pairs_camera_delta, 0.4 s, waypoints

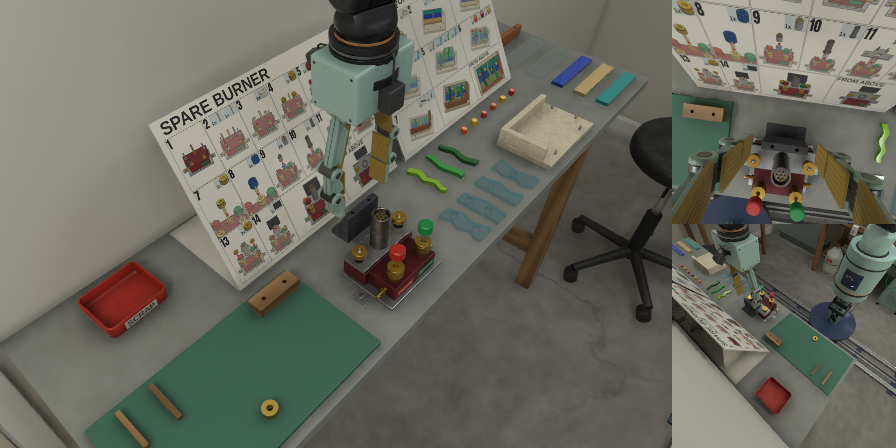R 35 -61 891, 0 69 73, 67 -54 51, 94. Camera 753, 0 -69 -73

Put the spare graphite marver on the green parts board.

position x=+4 y=+31 z=+32 rotation rx=+0.2 ry=+0.0 rz=+0.2
